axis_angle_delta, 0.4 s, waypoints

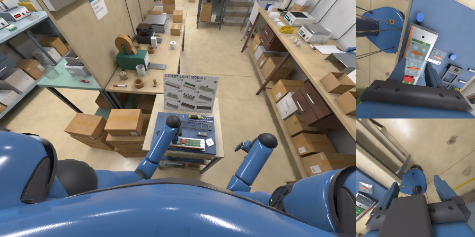R 345 -387 99, 0 0 -100, -54 -84 0, 94. L 409 60 92, 0 1 -100, 99 14 0, 49. Base. Camera 100 6 845, 53 5 -84, 9 -100 0

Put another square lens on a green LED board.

right position: 0.0 0.0 0.0
left position: -0.4 -1.8 0.0; rotation: -0.02 0.00 -1.00 7.7; gripper: 3.8
